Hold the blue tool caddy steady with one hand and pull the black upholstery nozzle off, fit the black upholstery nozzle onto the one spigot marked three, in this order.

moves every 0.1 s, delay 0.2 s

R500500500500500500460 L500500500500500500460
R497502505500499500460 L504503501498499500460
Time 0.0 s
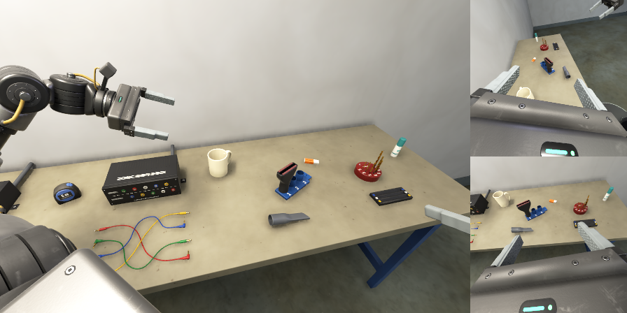C539 R603578314482552584595488527110e651568213 L460567372593535514502531405110e368575315

R493505513500498501460 L511508503494497499460
R489508522501497502460 L520513505489496499464
R486510529501495502460 L527516508486495499500
R482512533501494502500 L535518507484494499500
R481512534501495502500 L542518505483494499500
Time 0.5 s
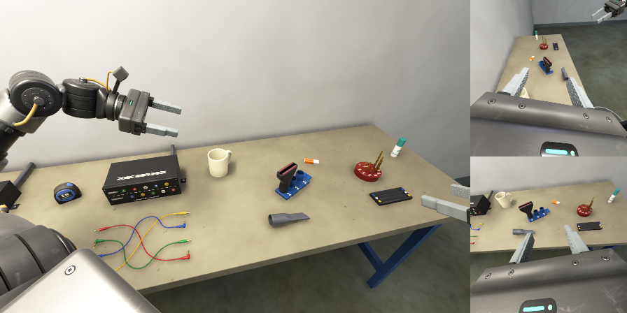C539 R599581320479551584595489531054e650570218 L466571374592536514507520402070e369574316

R481513535501495502500 L546516503483495501500
R481512536501494502500 L548513501484497502500
R481513536501494503500 L550511498486497504500e533425532
R481513535501494503500 L552510495487498505500
R482513535501494502500 L552508493488498506500
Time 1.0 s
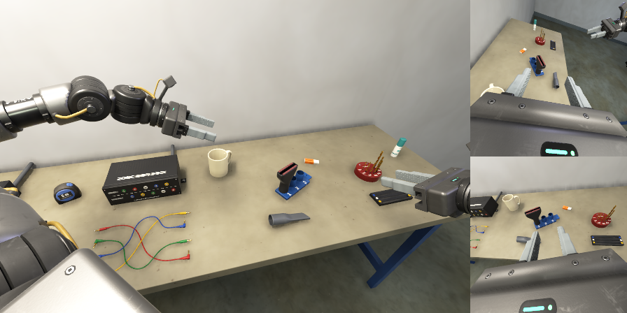C539 R589587339468549581591492541036e643578234 L489579376590541510515491401069e374549326

R481512536501494502500 L551505492490498507500
R480512535501495503500 L551505491491497510500
R480512535502495503500 L551504490492497512500
R482512535502494502500 L548504491495495514500
R482512535501494502500 L543504494497493515500
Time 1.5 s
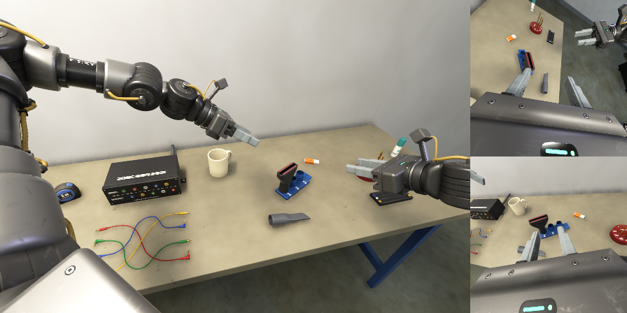C539 R579594358457546577586496550036e633583249 L516583372583556504522475406069e401523342

R482511535501494502500 L535502500499491515500e558471502
R480511536501494502500 L527500506501490515500e552478500
R482511533501495502500 L517499511504489514500e543484498
R483509529501496502500 L511496516505487512500e534492500
R488508523501497502500 L506493518506487510500e524504505
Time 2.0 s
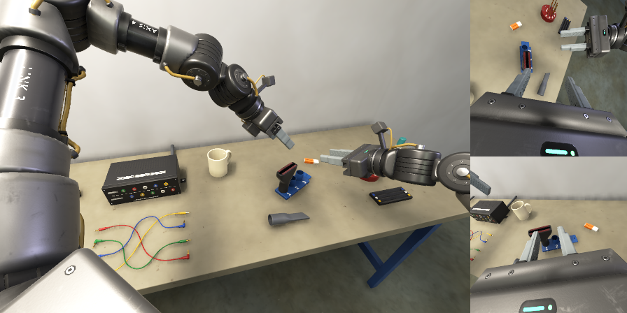C539 R569601377446543573580499560036e619582265 L535585372564576513542480411069e433506347

R491505518501498501500 L503490520507488509500e517515511
R495503511500499500500 L500491518506490507500e513520512
R497501504500499500500 L499493514504492505500e511519511
L499496508503495503500e507514508
L500498503e504507504
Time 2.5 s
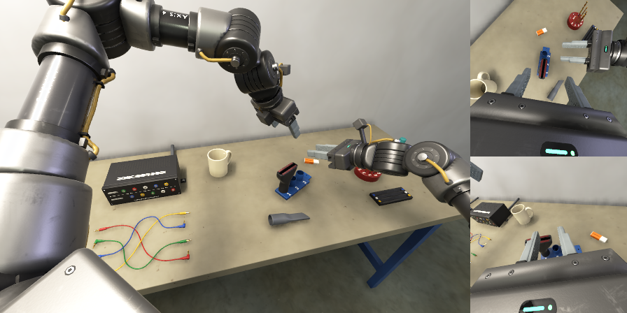C539 R564604387442541570577500564036e607578275 L537581381546583533561497421069e445509350

L500499500501499501500
hold
hold
hold
L499500501
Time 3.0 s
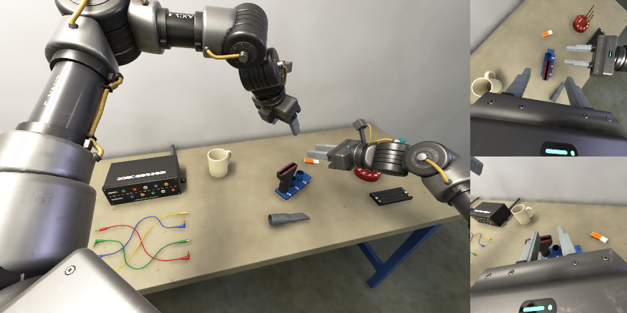C539 R564604387441541570577500564036e607578276 L537580383543583536564500423069e448512352

L495497503
L489493506502499500500
L482488510503498500500
L474485514504497500500e479489493
L466481517505496501500e474486490
L460478518506495501500e469487488
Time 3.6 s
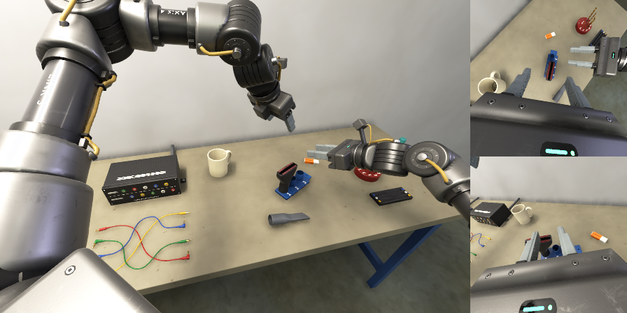C539 R564604387441541570577500564036e607578276 L533577385542582539565502424069e443511351

L454475519506495500500e463488485
L447474519506495500500e457488482
L442475516506494500500e454491479
L440477512506494499500e452495477
L438480509505494498500e450500476
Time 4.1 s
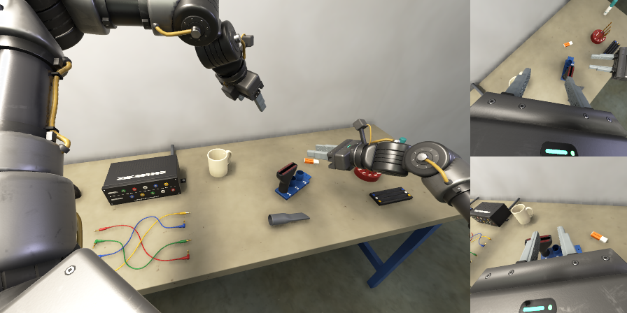C539 R564605387441541570577500564036e606578276 L510566395538578550571510430069e425505344

L438484505504494497500e448505474
L441490500503495496500e450513475
L446496496502496496500e452518475
L453502493501497495500e455524477
L462508490500499494500e458531480
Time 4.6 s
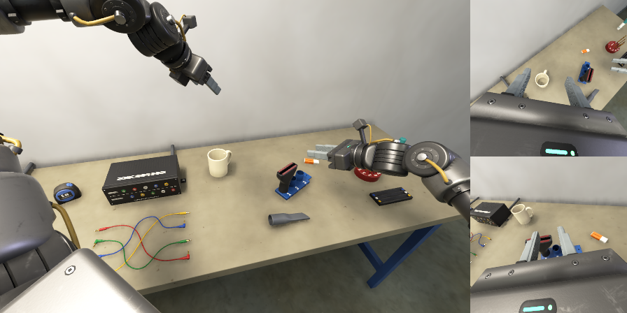C539 R564604387441541570577500564036e607578276 L479556399536571560578512439069e398506331

L472513487500501494500e462536483
L482515485500503493500e470538487
L492517484499504493500e474541491
L501517484499506493500e482541496
L510516484500508493500e487540499
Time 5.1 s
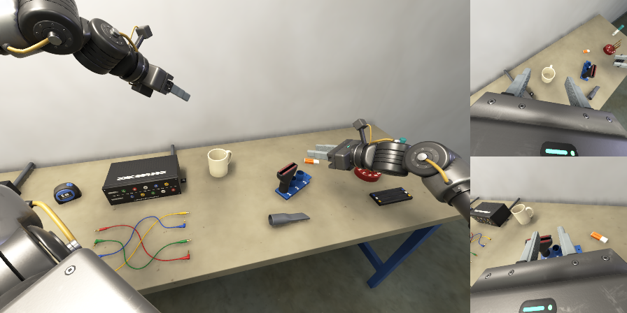C539 R564604387441541570577500564036e607578276 L460561393544566561579503439069e377524321

L517514483500509493500e491539502
L521512482501509493500e497536505
L524510482501510494500e501533508
L526506483502510495500e505530511
L525505484502510496500e507525511
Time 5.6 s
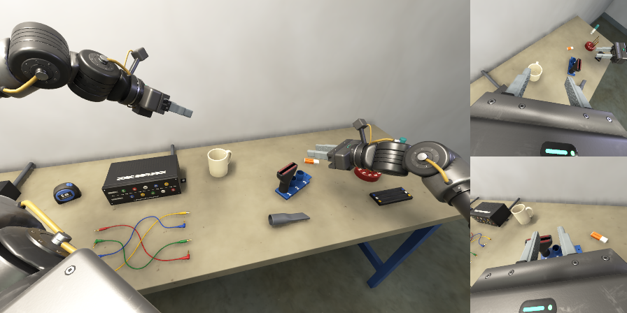C539 R564604387441541570577500564036e607578276 L466569384561559554570493429069e371545321

L523502486502509496500e506521509
Re500500500 L520501487501507497500e507516509
L517500489501506498500
L512499492501505498500
L507500495
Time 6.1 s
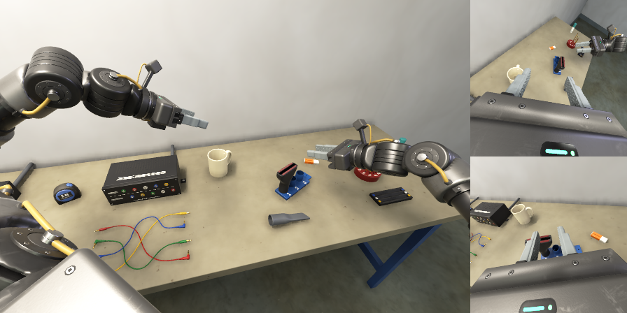C539 R564605387441541570577500564036e607578276 L478571376573552544556491418069e374558326

hold
L501499499
hold
hold
hold
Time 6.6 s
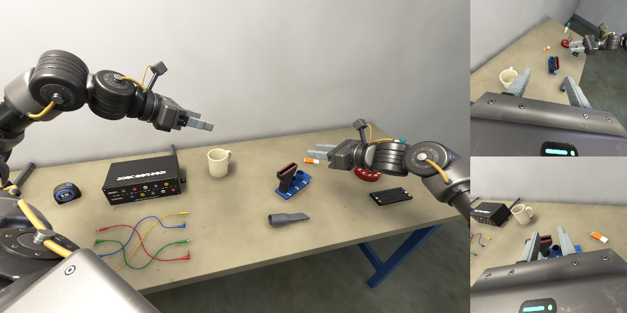C539 R564604387441541570577500564036e607578276 L481571374576550541552491415069e376560328

R500502500 L500502500
R500508500e500508500 L500508500e499506499
R500515500e500516500 L500515500e500515500
R500521500e500522500 L500521500e500521500
R500524501e500523500 L500525500e498520497
R500528500e499526500 L500528500e496519495
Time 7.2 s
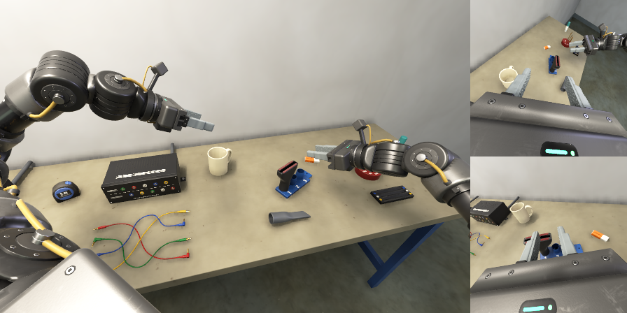C539 R564605387441541570577500564036e607578276 L482571374576550541552491415069e375560328

R500526499e499525500 L500526500e497520497
R500522499e500522499 L500522499e499521499
R500519500e500520500 L500519499e500519499
R500520500e500521500 L500520500e500521500
R500522500e500522500 L500522500e500522499
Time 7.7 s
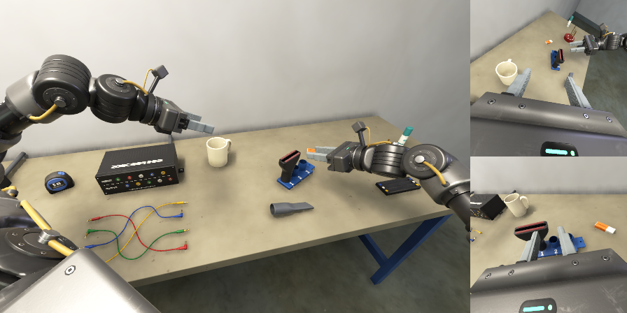C539 R564606387441541570577500564036e606579276 L482573374576550541552491415069e374559327

R500521500e501522500 L500521500e500523500
R500522500e500523500 L500522500e500523500
R500523500e500523500 L500522500e500524500
R500523500e500523500 L500523499e500524500
R501520500e501522500 L500520499e502526502
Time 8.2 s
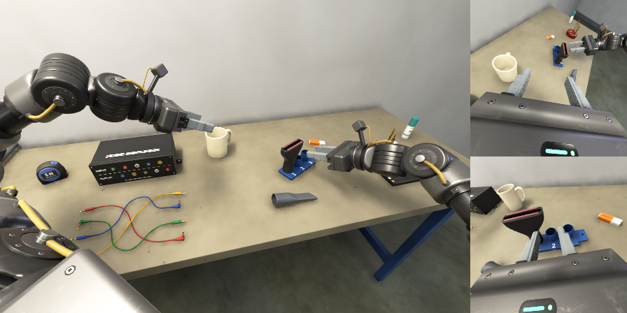C539 R564606387441541570577500564036e606579276 L482572374576550541552491415069e374559327

R500515499e501519500 L500516500e504526504
R500507500e501509500 L500508500e504516502
Re499503500
R500500499
hold
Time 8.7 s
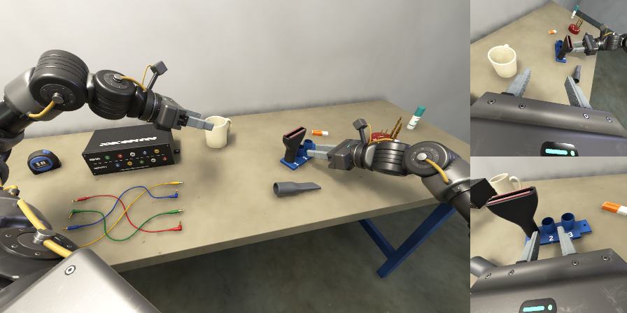C539 R564604387441541570577500564036e607578276 L481571374576550541552490415069e375560328

hold
hold
R499502501 L508501502499500501492
R497503503 L518502504499499503500
R494506506 L529502507498499505500
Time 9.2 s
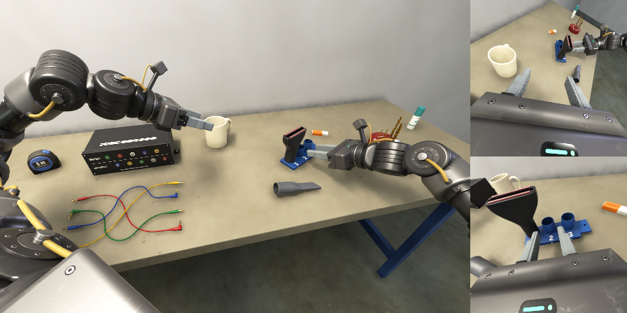C539 R564604387441541570577500564036e607578276 L482571374576551541553491416069e375560328

R493507509500501500500 L538503510497498507500e557503546
R491507510 L544503510497498508500e557485541
R490507511 L546503510497497509500e553474534
R491506511 L546504510497497509500e552467528
R492506510 L547505510496497509500
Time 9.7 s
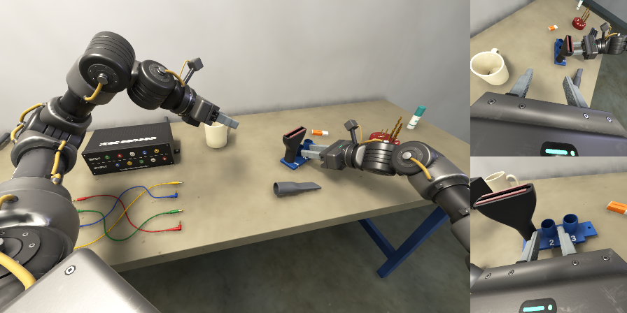C539 R560608391442541570577500564036e601578279 L500572378569560540555492417061e400565348

R493505508 L547507510496497508500e553467517
R495504506 L547508510496497508500e549468512
R496502504 L547508510497497508500e549464507
R496502504 L546509510497498508500e551465503
L544510510496498508500e550469500
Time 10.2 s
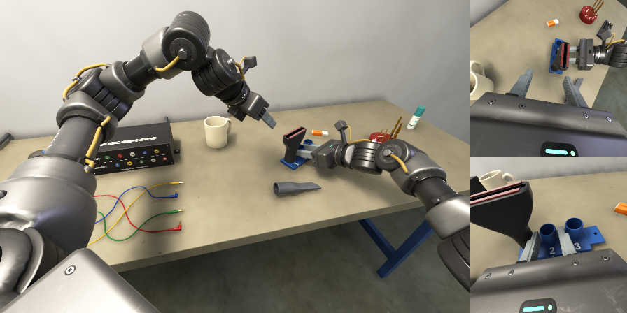C539 R556610396442541570577500564036e593575284 L525576384556573539560496420061e428548360

L541510509496498507500e549473497
R500500500500500500464 L533509507498498505500e540476494
L525507505498498504500e530481493
L515504503e520488495
L508502502e510496498
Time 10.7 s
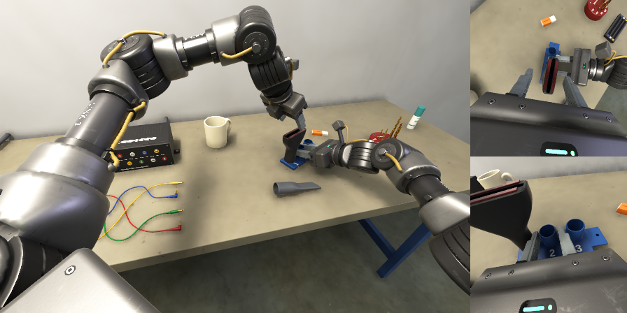C539 R555611397442541570577500564035e589574285 L545580389544582537563500423061e453532359

L503501501500500500500e504501500
L501501500
hold
hold
hold
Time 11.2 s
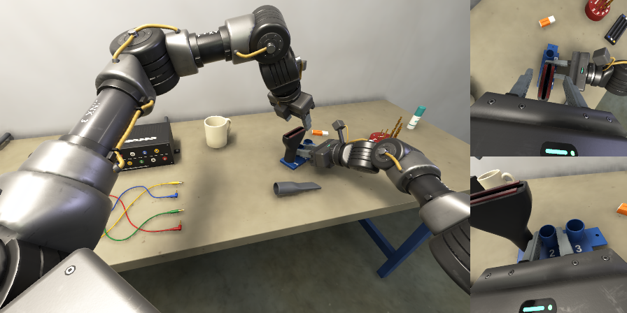C539 R555611397442541570577500564030e590574285 L548581389543583536564500423061e459529357

R500500500 L500512500
L500525500500500500489
L499533500
R500501500 L499533500
L500528500
L500521500
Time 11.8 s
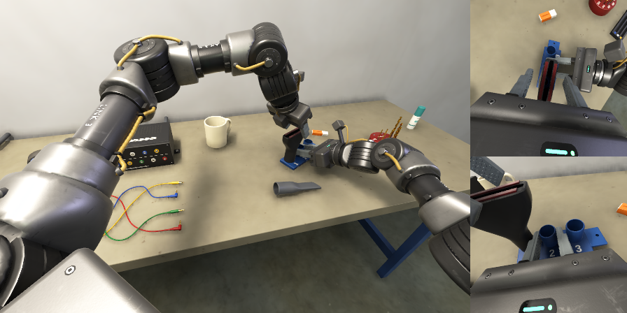C539 R555611397442541570577500564030e589574285 L548590389543583536564500423054e458534359

L500512500
hold
hold
L500500500500500500460
L500500500500500500460
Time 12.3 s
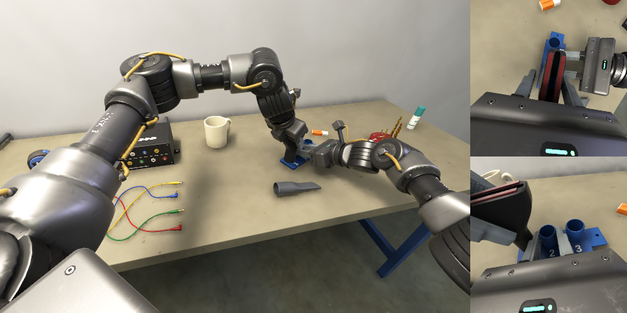C539 R555611397442540570577500564030e590574285 L548599390543583536564500423050e458540360

L500500500500500500460
L500500500500500500460
R500501500 L500500500
hold
hold
hold
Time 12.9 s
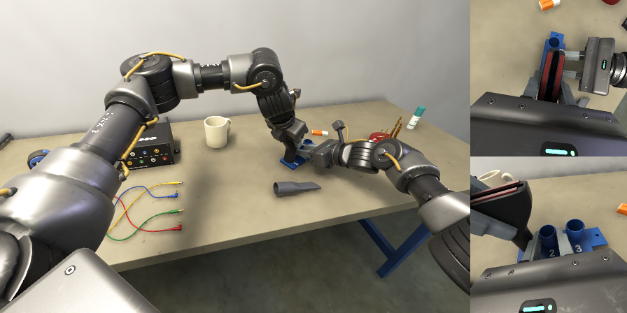C539 R555611397442540571577500564030e589574285 L548599390543583536564501423033e458540360

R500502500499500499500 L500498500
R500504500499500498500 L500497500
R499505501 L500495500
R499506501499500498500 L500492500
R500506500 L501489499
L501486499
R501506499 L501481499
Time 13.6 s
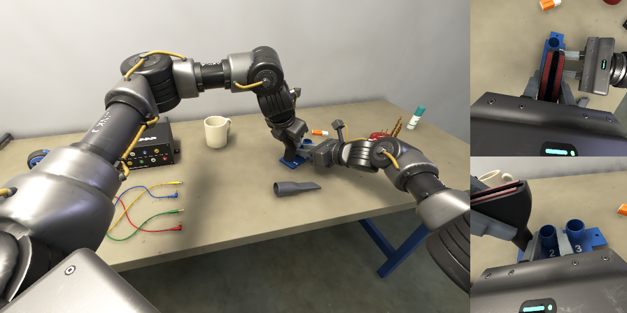C539 R555610397441541570577501564030e588573286 L548599390542583536564501423033e458540360

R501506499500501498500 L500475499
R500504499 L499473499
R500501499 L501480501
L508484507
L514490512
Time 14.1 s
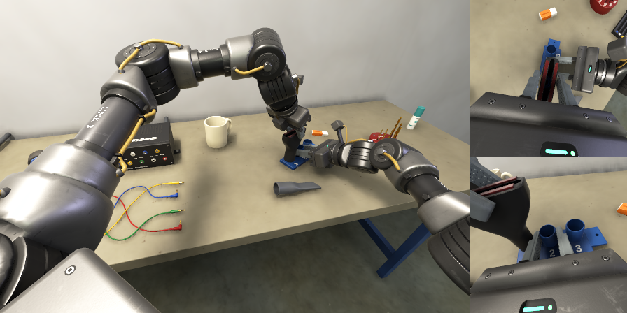C539 R555611397442541571577499563030e589574286 L548589390543583536564500423034e458535360

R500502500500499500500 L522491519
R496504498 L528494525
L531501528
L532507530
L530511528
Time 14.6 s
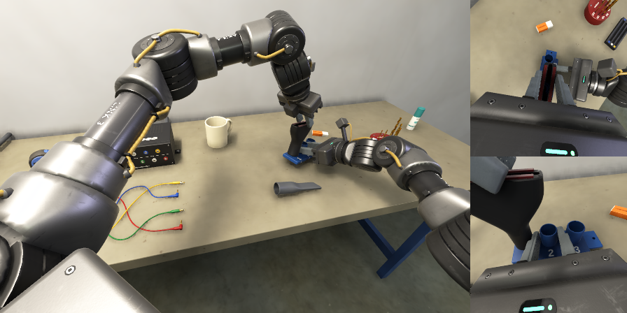C539 R558609399443539572579501562035e589572287 L557583396542584534563500423027e469531358

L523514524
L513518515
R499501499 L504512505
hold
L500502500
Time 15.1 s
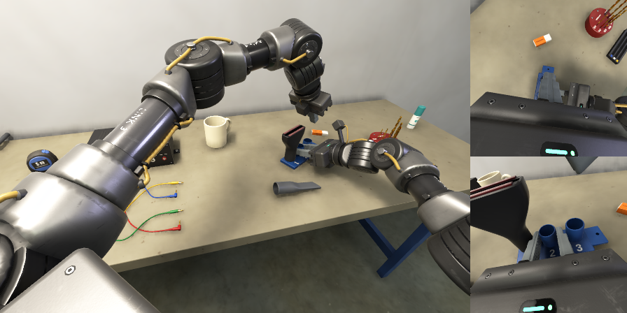C539 R555611397441540571577501564030e589574285 L566588405542583535564500423000e483533352

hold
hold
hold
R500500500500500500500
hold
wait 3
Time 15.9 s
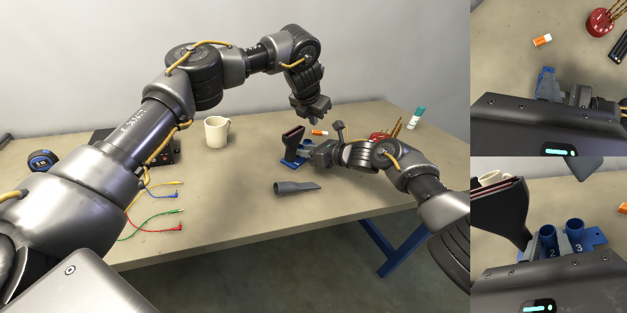C539 R555611397441540570577501564030e589574285 L567589405543583536564500423000e482535353

L500500500500500500540
L500500500500500500540
L500500500500500500540
L500500500500500500540
L500500500500500500540
L500500499500500500540
L500500499500500500540
L500500500500500500540
L500500500500500500533
L500500500
hold
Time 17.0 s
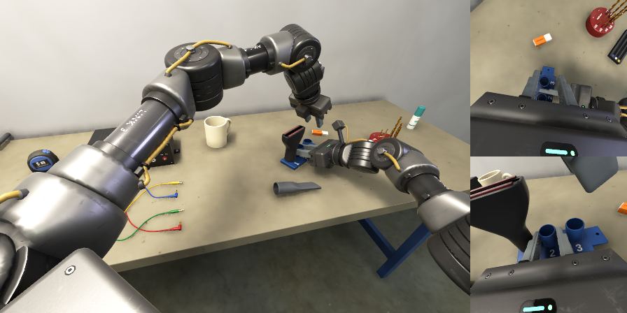C539 R555611397441540570577501564030e589574285 L567589405543583536564500423042e482535353

hold
L497499498
L490497492500499500500
R500501499500500499500 L482495485
L475494479500498500500
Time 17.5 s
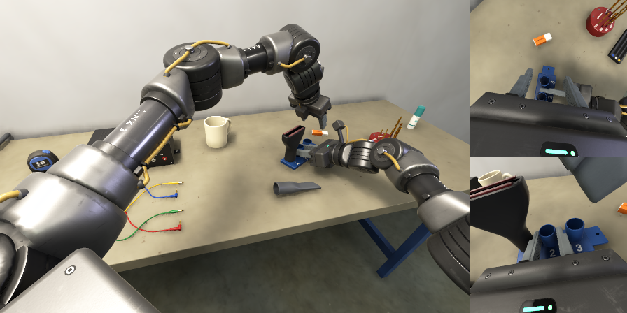C539 R555611397441540570577501564030e589574285 L566589404543583536564500423061e481535353

L472494477499498500500
L473496477
L476498480
L482499484
L489500489
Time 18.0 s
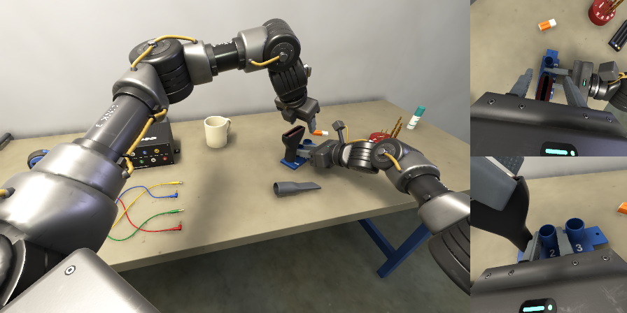C539 R555611397441540570577501564030e589574285 L553586393542583537566500425061e466533358

L494501495
L497501498
hold
hold
hold
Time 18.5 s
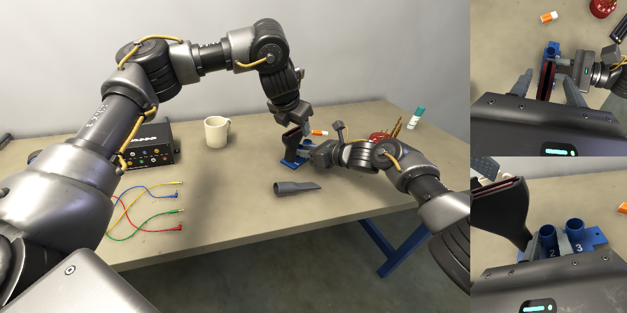C539 R555611397441540570577501564030e589574285 L548586389542583537566500425061e459533359

R500502500501500499500 L500509499
R500502500501500500500 L500518499500501500489
L500524500
R500503500501500500500 L500523500
L499520500
L500515500
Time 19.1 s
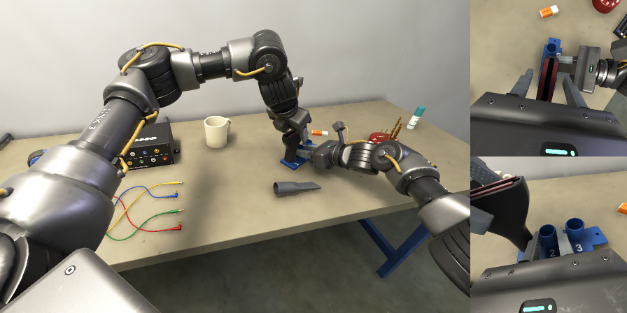C539 R555611397441539571577501564030e590575285 L548592389542583536565500424053e459537360

L500509500
hold
hold
L500500500500500500460
L500500500500500500460
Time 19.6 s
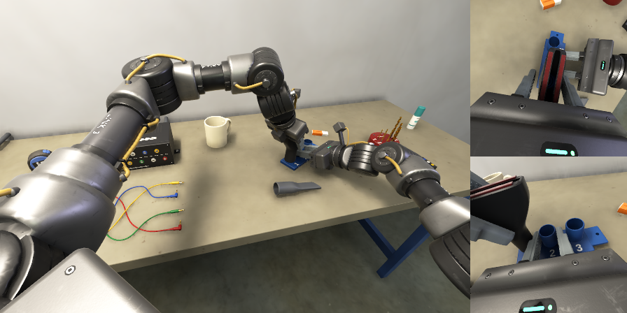C539 R555611397441538571577501564030e590576284 L548599389542583536565500424050e458541361

L500500500500500500460
L500500500500500500460
L500500501500500500466
hold
hold
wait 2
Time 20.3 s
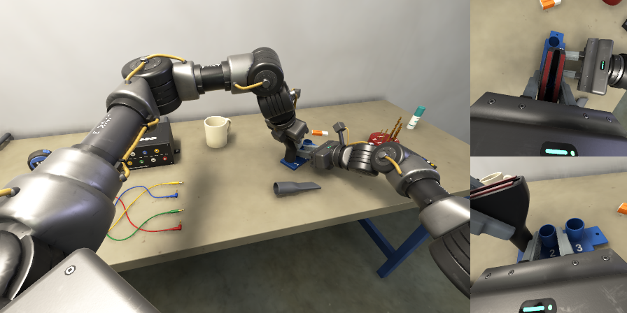C539 R555611397441538571577501564030e590576285 L548599389542583536565500424033e458542361

R500504500
R500506500 L500500500
R500507500 L500499500
R500509500 L500498500
R500510500 L500497500
R500511500 L500495500
L500493500
L500491500
L501489500
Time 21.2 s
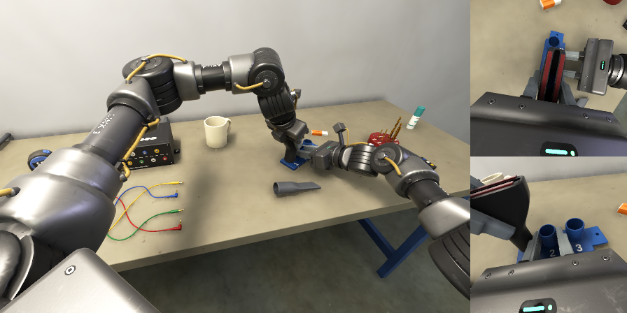C539 R555611397441537571577500564030e590576285 L548599389542583537565501424033e459541361

L501487500
hold
hold
R501512499498500498500 L500489499
hold
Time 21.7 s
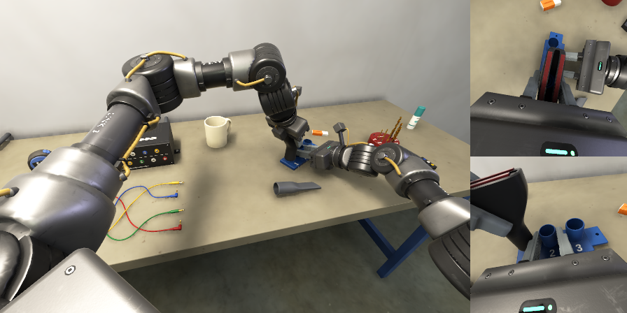C539 R555611397440537571577500564030e590576285 L548597389541583536565500424033e459540360

hold
R500510500 L500498500
R501508500 L500490501
R501507500 L500482501
R501505500 L502480503
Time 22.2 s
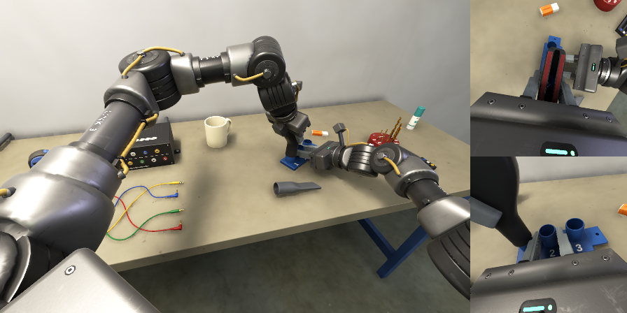C539 R555611397440537571577500564030e590576285 L548593389542583537565501424033e459538360

R501504500 L509486508
R501503500 L516491515
L522496520
L526499523
L527501524
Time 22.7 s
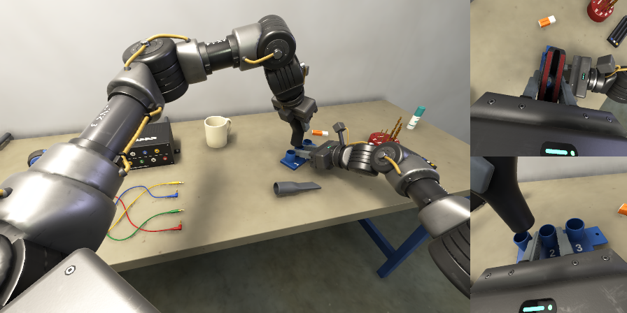C539 R555611397441538571577500564030e590576285 L553585393542583536565500424033e463533358

L524502522
L520504517
L514508513
L508511508
L503510503
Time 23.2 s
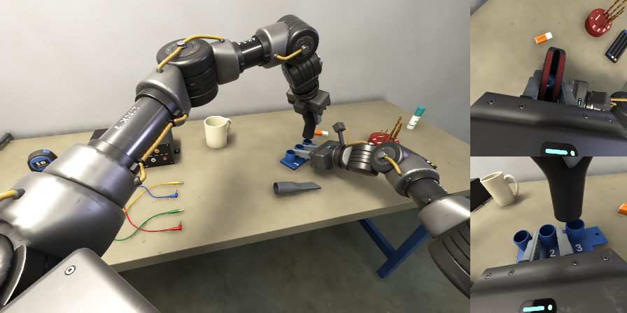C539 R555611397440538571577500564030e590576285 L565585403542583536565500424033e479533354

L501507501
L500504501
hold
hold
hold
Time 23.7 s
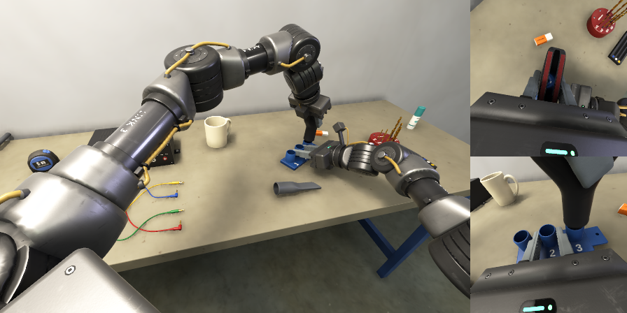C539 R555611397441538571577500564030e590576285 L566589405542583537565500424033e482536354

L499501501
L499502501
L499505501
L500507501
L500508501
L501508500
hold
